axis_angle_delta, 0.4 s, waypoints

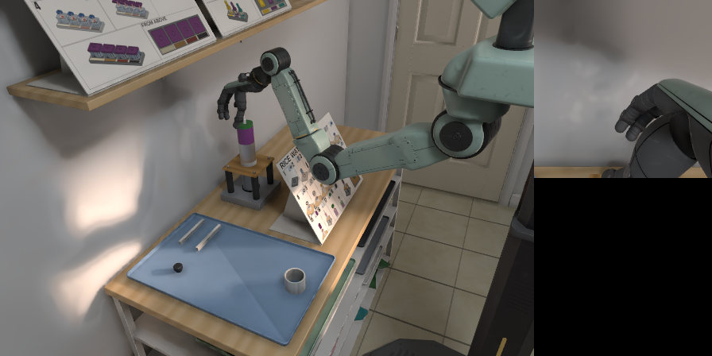R 786 -3 337, 19 26 -95, 95 -29 11, 52, tips 20 21 149, 31 92 150, 8 92 150, -13 48 79. Base. Camera -70 902 877, 53 -66 -53, -80 -59 -6

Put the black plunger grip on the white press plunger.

position: -2.0 12.9 -5.8; rotation: -0.51 -0.84 -0.18 3.2; gripper: 4.7; thumb: -0.1 0.2 0.0; index: 0.0 -0.4 0.0; middle: 0.0 -0.3 0.0; ring: 0.0 0.0 0.1
base: 0.0 0.0 0.0
